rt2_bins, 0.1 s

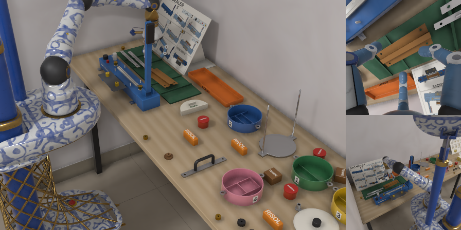R 577 170 133, -3 -4 -100, 87 49 -4, 72, tips 0 -51 147, 34 19 141, -36 20 144. Base. Camera -397 -1643 1245, 42 70 -58, 86 -51 0

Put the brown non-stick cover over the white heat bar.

0 132 124 117 127 128 158 161 128 131 126 126 126 128 131 126 126 128 128 128
